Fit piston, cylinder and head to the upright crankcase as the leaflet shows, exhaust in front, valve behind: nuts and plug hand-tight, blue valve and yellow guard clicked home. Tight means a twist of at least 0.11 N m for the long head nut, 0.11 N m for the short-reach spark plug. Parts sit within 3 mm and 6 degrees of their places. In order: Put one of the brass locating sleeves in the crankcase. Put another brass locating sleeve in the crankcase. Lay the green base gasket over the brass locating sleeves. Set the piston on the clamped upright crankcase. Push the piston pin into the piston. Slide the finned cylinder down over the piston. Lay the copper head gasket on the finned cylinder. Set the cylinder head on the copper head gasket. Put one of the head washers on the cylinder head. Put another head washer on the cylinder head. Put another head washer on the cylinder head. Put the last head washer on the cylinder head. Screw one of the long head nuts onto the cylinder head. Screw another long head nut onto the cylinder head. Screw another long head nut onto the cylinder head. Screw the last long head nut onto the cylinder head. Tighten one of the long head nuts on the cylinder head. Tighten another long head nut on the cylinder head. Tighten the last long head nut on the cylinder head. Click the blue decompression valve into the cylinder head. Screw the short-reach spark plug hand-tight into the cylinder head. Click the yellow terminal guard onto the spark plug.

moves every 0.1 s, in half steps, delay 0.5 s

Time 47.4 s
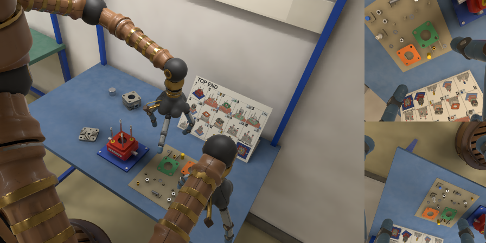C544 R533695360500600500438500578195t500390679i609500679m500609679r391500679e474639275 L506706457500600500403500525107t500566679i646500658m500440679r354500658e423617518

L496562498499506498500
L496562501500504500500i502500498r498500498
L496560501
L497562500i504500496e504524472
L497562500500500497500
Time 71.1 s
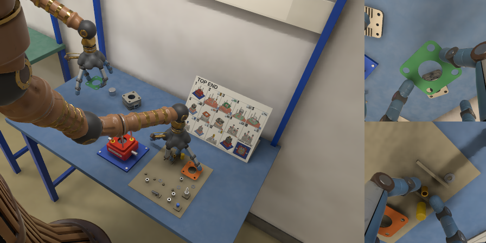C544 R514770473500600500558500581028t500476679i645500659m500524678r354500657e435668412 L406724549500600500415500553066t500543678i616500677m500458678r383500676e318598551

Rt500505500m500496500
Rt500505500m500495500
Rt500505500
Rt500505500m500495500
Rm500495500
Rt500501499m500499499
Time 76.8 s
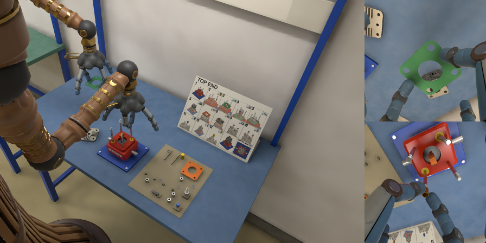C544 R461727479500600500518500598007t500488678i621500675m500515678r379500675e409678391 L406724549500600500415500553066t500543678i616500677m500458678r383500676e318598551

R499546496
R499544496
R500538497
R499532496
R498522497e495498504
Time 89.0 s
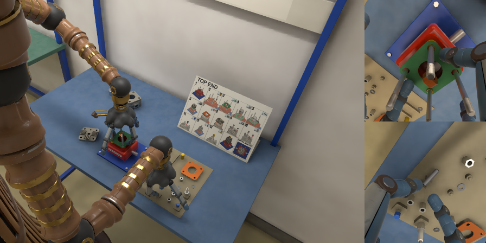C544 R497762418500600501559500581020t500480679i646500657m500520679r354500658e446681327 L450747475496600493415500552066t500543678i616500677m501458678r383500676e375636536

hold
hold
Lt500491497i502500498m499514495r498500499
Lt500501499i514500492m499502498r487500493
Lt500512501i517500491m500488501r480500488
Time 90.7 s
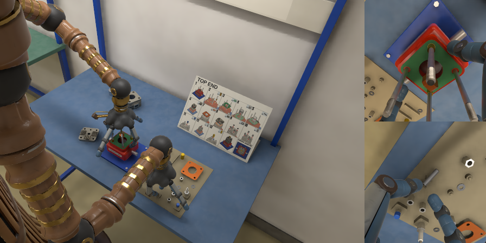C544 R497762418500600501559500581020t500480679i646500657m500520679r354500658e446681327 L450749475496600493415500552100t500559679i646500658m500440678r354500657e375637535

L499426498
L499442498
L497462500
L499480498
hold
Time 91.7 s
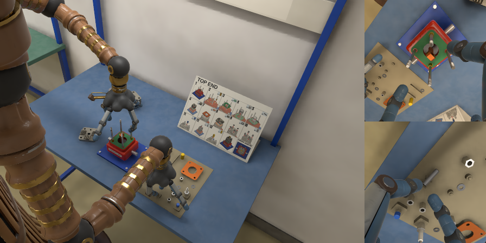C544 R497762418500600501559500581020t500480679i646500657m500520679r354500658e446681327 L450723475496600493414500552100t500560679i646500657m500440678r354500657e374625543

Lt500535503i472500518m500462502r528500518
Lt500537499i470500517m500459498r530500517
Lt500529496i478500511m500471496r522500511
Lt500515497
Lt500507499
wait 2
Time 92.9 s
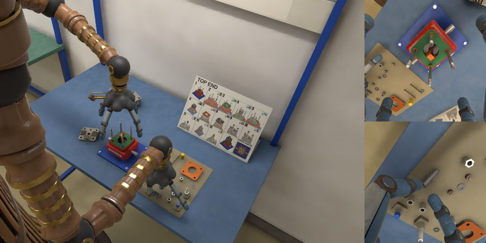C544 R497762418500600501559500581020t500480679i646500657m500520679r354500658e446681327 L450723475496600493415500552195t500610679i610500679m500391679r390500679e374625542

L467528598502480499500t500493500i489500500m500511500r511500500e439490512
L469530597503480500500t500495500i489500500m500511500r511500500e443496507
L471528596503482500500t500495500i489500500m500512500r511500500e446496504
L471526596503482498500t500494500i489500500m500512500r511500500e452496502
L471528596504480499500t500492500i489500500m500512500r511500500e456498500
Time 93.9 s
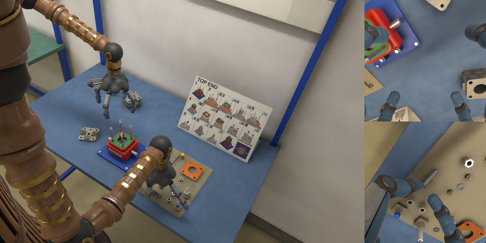C544 R497762418500600501559500581020t500480679i646500657m500520679r354500658e446681327 L438732516499600494404500528154t500591679i585500679m500417679r415500679e347621548

L469526594504482499500t500491500i488500500m500512500r512500500e493504497
L471526596504482499500t500489500i488500500m500512500r512500500e496508495
L471528596504480499500t500488500i487500500m500512500r513500500e501512494
L469528594504480499500t500488500i487500500m500512500r513500500e509514496
L471526593504482499500t500487500i487500500m500506500r513500500
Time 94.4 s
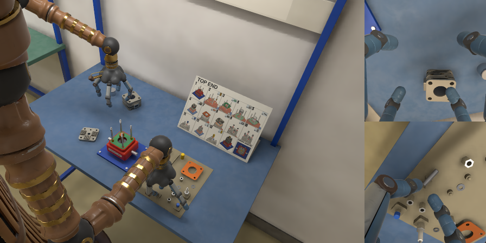C544 R497762418500600501559500581020t500480679i646500657m500520679r354500658e446681327 L430740543499600496400500510123t500577679i568500679m500435679r432500679e338622547

L473526592506482501500t500487500i494500500m500506500r506500500
L476528582504484502500t500487500i495500500m500504500r505500500
L485534551503490500500t500498499i496500499m500503499r504500499
L495536516t500495498i490500497m500511497r511500497
L499522498t500495500i499500500m500501500r501500500
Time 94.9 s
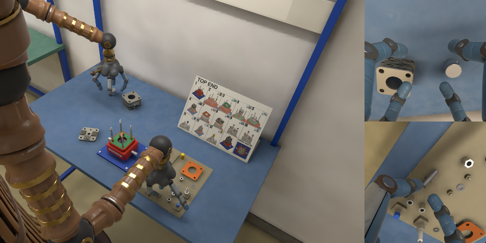C544 R497762418500600501559500581020t500480679i646500657m500520679r354500658e446681327 L422748571500600498400500491088t500560679i549500679m500452679r451500679e336624546

L499504496t500494499i495500498m500505498r505500498
Lt500491497i490500496m500510496r510500496
Lt500501501i503500501m500498501r497500501
Lt500501501i507500502m500494502r493500502
L500498497t500503502
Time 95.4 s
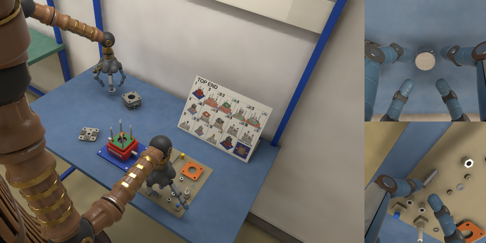C544 R497762418500600500559500581020t500480679i646500657m500520679r354500658e446681327 L417758589500600499402500480067t500547678i539500678m500460678r461500678e342630543

L502498496m500496501
L504496495e512496503
hold
hold
hold
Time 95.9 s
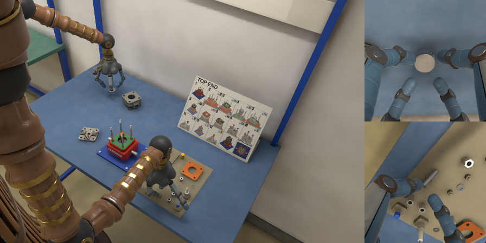C544 R497762418500600501559500581020t500480679i646500657m500520679r354500658e446681327 L417759588500600500402500480054t500539678i534500677m500466677r466500677e342630543

L500516500
L498536501
L499542498
L500534497
L500518497
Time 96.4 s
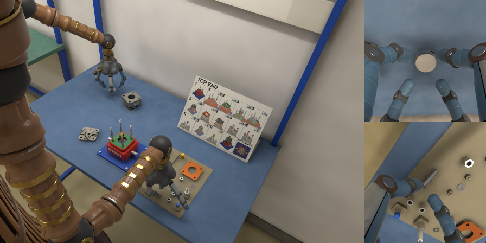C544 R497762418500600501559500581020t500480679i646500657m500520679r354500658e446681327 L417759588500600500402500480062t500541679i541500678m500460678r460500679e343630543

hold
hold
hold
hold
L500498497t500498500i498500500m500502500r502500500
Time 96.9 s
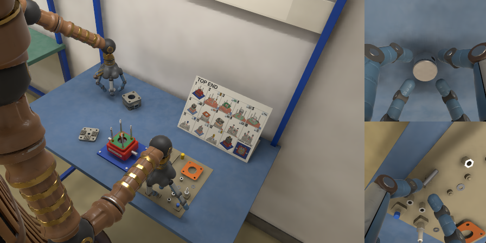C544 R497762418500600501559500581020t500480679i646500657m500520679r354500658e446681327 L417766589500600499402500480062t500541679i541500679m500460678r459500679e348635540

Lt500492500i492500500m500507500r508500500
Lt500488500i489500500m500511500r511500500
Lt500488500i489500500m500511500r511500500
Lt500498500i499500500m500501500r501500500
Lt500496499i494500498m500506498r506500498
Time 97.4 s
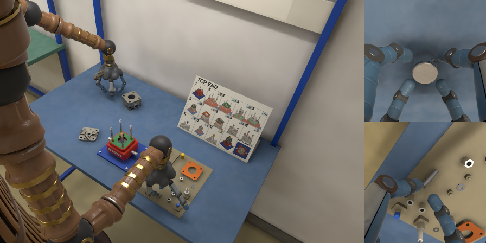C544 R497762418500600501559500581020t500480679i646500657m500520679r354500658e446681327 L417768589500600500402500480062t500541679i541500679m500460678r459500679e349636540

Lt500493496i489500495m500511495r511500495
Lt500490495i484500493m500516493r515500493
Li486500494m500514494r513500494
hold
hold
hold
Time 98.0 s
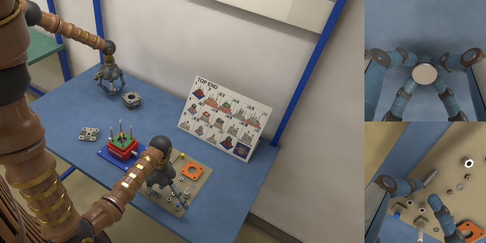C544 R497762418500600501559500581020t500480679i646500657m500520679r354500658e446681327 L418768589500600500402500480041t500530679i531500679m500469679r470500678e349636540

hold
L498494497
hold
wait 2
L500476497
L501452494e481472519
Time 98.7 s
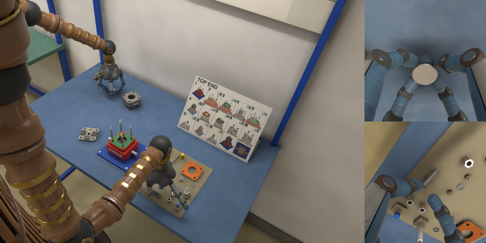C544 R497762418500600501559500581020t500480679i646500657m500520679r354500658e446681327 L418768589500600500402500480037t500528678i529500678m500471678r472500677e349636540

L502430486500502500500e469458525
L508422467500506500500e465456523
L516432441500512500500e470464517
L524452414498516501500e483476510
L530464402497518500500e490484507
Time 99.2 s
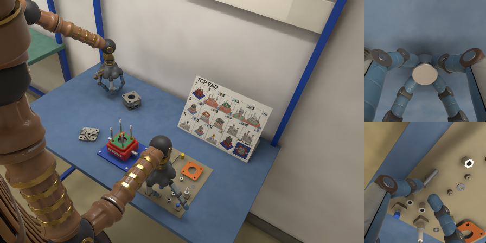C544 R497762418500600501559500581020t500480679i646500657m500520679r354500658e446681327 L417765589500600500402500480037t500528678i529500678m500471678r472500677e347635540

L531466400498518501500e496486505
L531466400498518501500e505488506
L531464400497520500500e510488507
L527464401498520501500e515490507
L528464403498518501500t500492497m501514494r512499495e521492505
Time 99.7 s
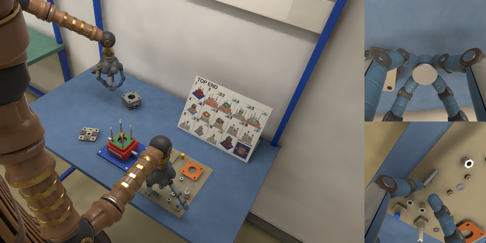C544 R497762418500600501559500581020t500480679i646500657m500520679r354500658e446681327 L422748574500600501401500490037t500528678i529500678m500471678r472500677e337624546

L530466402498518501500e526492506
L530466402500518500500e531494505
L529466400498518501500e535498504
L528464403498518501500e540498503
L528466403498518501500e546498501
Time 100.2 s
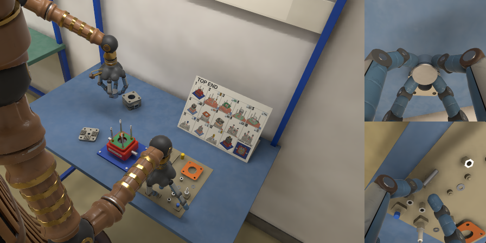C544 R497762418500600500559500581020t500480679i646500657m500520679r354500658e446681327 L430739548500600501400500508037t500528678i529500678m500471678r472500677e337620548

L528466403500520500500e550498501
L528466403499520498500e556500499
L528464403498518501500
L528464403498518501500
L528466403498518501500
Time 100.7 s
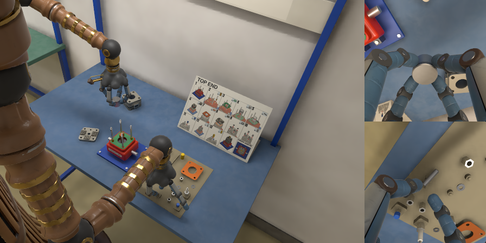C544 R497762418500600501559500581020t500480679i646500657m500520679r354500658e446681327 L438730522500600501403500525037t500528678i529500678m500471678r472500678e345619549

L527468404500518500500
L526472410500518500500e573504484
L519498431500512500500e557510483
L511528460500508500500e533522481
L504548482e513526483
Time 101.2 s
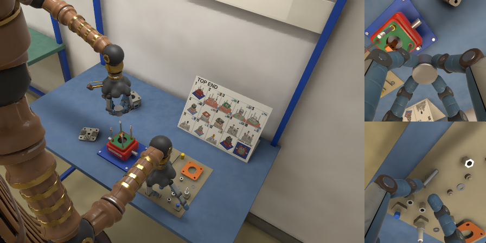C544 R497762418500600501559500581020t500480679i646500657m500520679r354500658e446681327 L445721495500600500409500542037t500528678i529501678m500471678r472500678e360619548

L499554496e502524486
L496550498e497524490
L496540501499500498500e496520491
L497522500
L499506498
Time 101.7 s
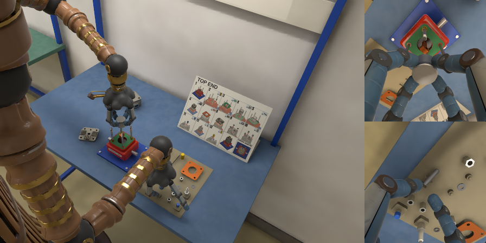C544 R498762418500600501559500581020t500480679i646500657m500520679r354500658e446681327 L451721477499600501415499552037t500528678i529501678m500471678r472500678e376622543

hold
hold
hold
hold
L497498500
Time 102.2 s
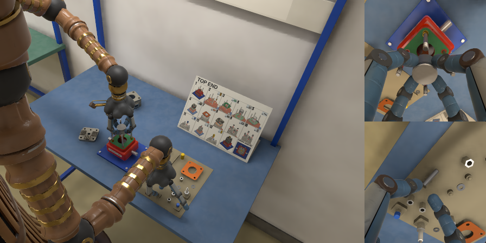C544 R497762418500600501559500581020t500480679i646500657m500520679r354500658e446681327 L451732477500600500415500552037t500528678i529501678m500471678r472500678e376628540

L496500501
hold
hold
L499498498
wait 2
L497498500
L494500499
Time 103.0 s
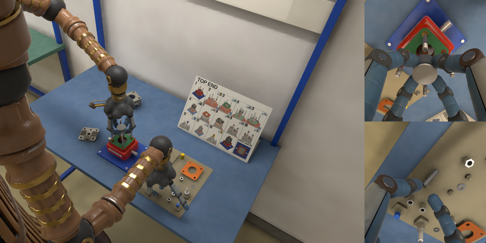C544 R497762418500600501559500581020t500480679i646500657m500520679r354500658e446681327 L451732478500600500415500552037t500528678i529501678m500471678r472500678e375628540

L496504498
L499506498
L499506498
L499508498
L499510498i486498494r512498495
L497510500
L497508500
L499508498
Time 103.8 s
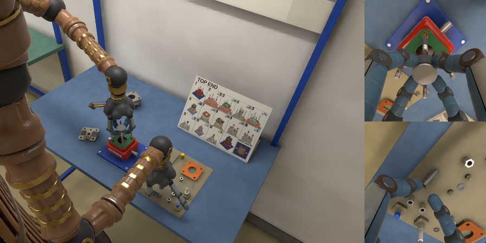C544 R497762418500600501559500581020t500480679i646500657m500520679r354500658e446681327 L450733478500600500415500552037t500528678i529501678m500471678r472500678e375628540

L498508497
L498510497
L497510500
L497508500
L499508498
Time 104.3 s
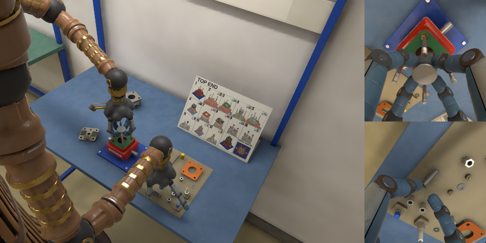C544 R497762418500600501559500581020t500480679i646500657m500520679r354500658e446681327 L450736478500600500415500552037t500527678i528500678m500471678r472500678e375630539

L499510498
L499510498
L499506498
hold
hold
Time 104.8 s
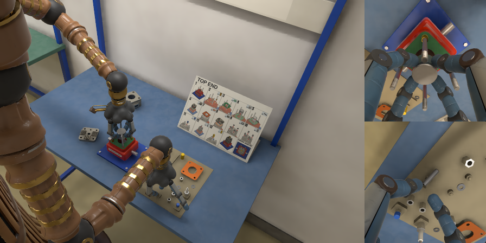C544 R497762418500600501559500581020t500480679i646500657m500520679r354500658e446681327 L450739478500600500415500552037t500527678i528500678m500471678r472500678e375631539

Lt500496498i493499497m500508497r506499497
Lt500501500i499500500m500501500r501500500
Li501500500m500499500r499500500
Lt500501500i502500500m500498500r498500500
Lt500502500i502500500m500498500r498500500
Lt500503500i503500500m500497500r497500500
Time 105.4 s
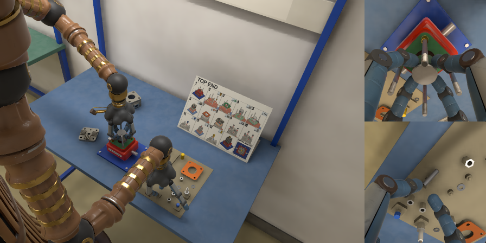C544 R497762418500600501559500581020t500480679i646500657m500520679r354500658e446681327 L450741478500600500415500552038t500528678i529500678m500470679r472500678e375632538

Lt500509500i508500500m500493500r492500500
Li507500500
hold
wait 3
R499514498
R499530498499502498500
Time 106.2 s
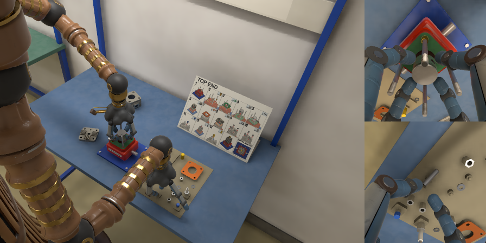C544 R497762418500600501559500581020t500480679i646500657m500520679r354500658e446681327 L450741478500600500415500552054t500537678i536500678m500464679r464500678e375632538

R499534498 L497500500
R497528500
R499516498
hold
hold
Rt500503500m500497500
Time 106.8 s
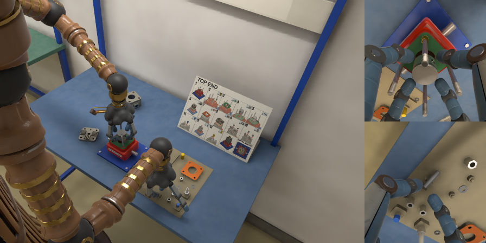C544 R498764418500600500559500581020t500480679i646500657m500520679r354500658e445682328 L450741478500600500415500552057t500538678i538500679m500462679r462500678e375632538

Rt500505500m500495500
Rt500505500m500495500
Rt500505500m500495500
Rt500505500m500495500
Rt500505500m500494500
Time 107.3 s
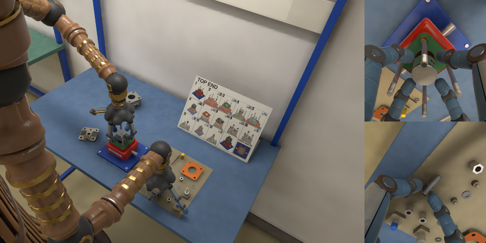C544 R498769418500600500560500580020t500480679i646500657m500520679r354500658e445682329 L450741478500600500415500552057t500538678i538500679m500462679r462500678e375632538

Rt500502498m500495497
Rt500508495i495500504m500487492r505500504
Rt500513491i492500506m500480486r508500506
R499496498t500515491i492500506m500479486r508500506
R499494498t500516491i492500506r508500506
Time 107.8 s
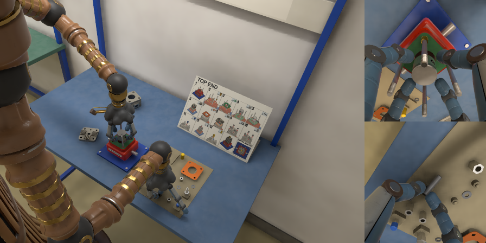C544 R498769418500600500560500580007t500487680i646500657m500514680r354500658e445682329 L450741478500600500415500552057t500538678i538500679m500462679r462500678e375632538

R499492498t500515491i492500506r508500506
R499488498i492500505r508500505
R497482500i492500505m500479487r508500505
R497480500i492500505r508500505
R499478498i492500504r508500505e506500501
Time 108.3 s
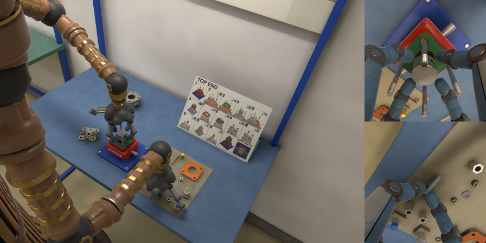C544 R498769418500600500560500580004t500488678i638500663m500512678r362500663e445682329 L450741478500600500415500552057t500538678i538500679m500462679r462500678e375632538

R499480498i492500504r508500504
R499484498i493500504r508500504
R497490500r507500504
Ri496500503
hold
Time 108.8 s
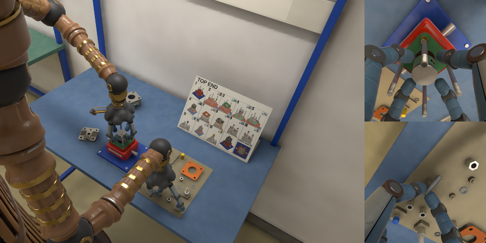C544 R498765418500600500560500580004t500488678i626500671m500512678r374500671e445682328 L450741478500600500415500552057t500538678i538500679m500462679r462500678e375632538

R499498498
hold
R499494498 L499494498
R499474498 L499470498
R497448500 L499442498e505470516
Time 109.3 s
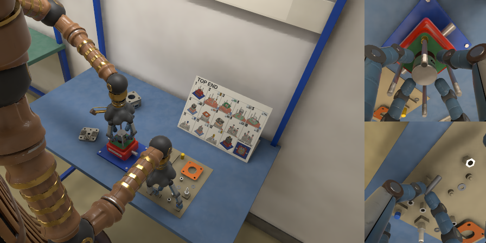C544 R498762418500600500560500580004t500488678i618500676m500512678r384500677e445681328 L450741478500600500415500552057t500538678i538500679m500462679r462500678e375632538

R494422505501500502500 L497416500e505456524
R488408511 L499408508500502500500t500503500i504500500m500496500r496500500
R478410528502498506500e494508536 L497442544500506500500t500509500i509500500m500491500r490500500
R470420547504496509500 L496486580498510501500t500514500i514500500m500486500r485500500
R455440565507496512500 L496516600498510501500t500517500i517500500m500483500r483500500
